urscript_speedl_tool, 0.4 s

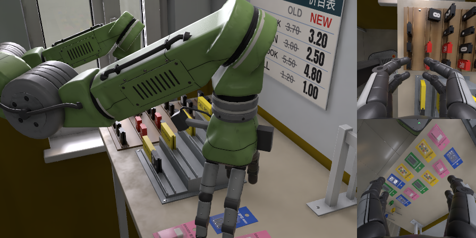R 68 378 454, 0 100 0, 39 0 92, 126, tips 18 -74 147, 18 74 147, -18 74 147, -18 -74 147. L -155 479 985, -9 96 27, 94 -1 35, 28, tips 19 22 146, 18 -22 147, -18 -22 146, -18 22 147. Base. Camera 1429, -1 46 89, 100 2 0

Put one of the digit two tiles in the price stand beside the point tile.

speedl(in_tool([0.000, 0.000, 0.000, 0.00, 0.00, 0.00]), a=5) # right
rq_move(0) # right
set_thumb([0.000, 0.000, 0.000]) # right
set_index([0.000, 0.000, 0.000]) # right
set_middle([0.000, 0.000, 0.000]) # right
set_ring([0.000, 0.000, 0.000]) # right
speedl(in_tool([0.188, -0.038, 0.112, 0.01, 0.00, 0.00]), a=5) # left
rq_move(198) # left
set_thumb([0.000, 0.000, 0.000]) # left
set_index([0.000, 0.000, 0.000]) # left
set_middle([0.000, 0.000, 0.000]) # left
set_ring([0.000, 0.000, 0.000]) # left
set_base([0.000, 0.000, 0.000])
